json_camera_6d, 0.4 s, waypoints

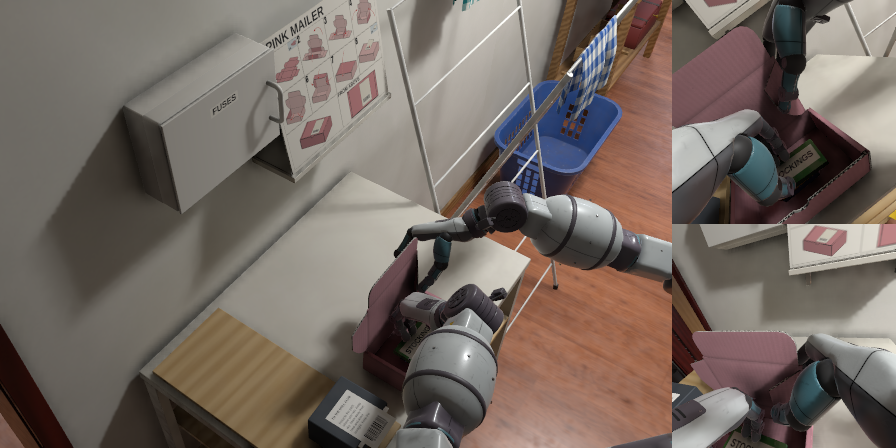R 165 118 1511, -37 91 19, -82 -42 40, 26, tips 21 30 154, 30 77 155, 6 76 155. L 179 243 1500, -1 68 73, 73 51 -46, 26, tips 21 -35 153, 30 -82 154, 6 -81 154. Base. Camera 2094, 0 -69 -73
{"right": {"position": [0.165, 0.118, 1.511], "rotation": [-0.442, 0.013, -0.897, -0.818, -0.415, 0.397], "gripper": 0.026, "thumb": [0.021, 0.030, 0.154], "index": [0.030, 0.077, 0.155], "middle": [0.006, 0.076, 0.155]}, "left": {"position": [0.179, 0.243, 1.500], "rotation": [0.684, -0.531, 0.500, 0.729, 0.508, -0.459], "gripper": 0.026, "thumb": [0.021, -0.035, 0.153], "index": [0.030, -0.082, 0.154], "middle": [0.006, -0.081, 0.154]}, "base": [0.000, 0.000, 0.000]}

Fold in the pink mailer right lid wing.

{"right": {"position": [0.162, 0.118, 1.513], "rotation": [-0.443, 0.013, -0.896, -0.818, -0.416, 0.398], "gripper": 0.000, "thumb": [0.023, 0.054, 0.147], "index": [0.030, 0.065, 0.151], "middle": [0.006, 0.069, 0.152]}, "left": {"position": [0.180, 0.249, 1.504], "rotation": [0.688, -0.523, 0.503, 0.725, 0.500, -0.473], "gripper": 0.028, "thumb": [0.022, -0.035, 0.153], "index": [0.030, -0.083, 0.154], "middle": [0.006, -0.083, 0.155]}, "base": [0.000, 0.000, 0.000]}
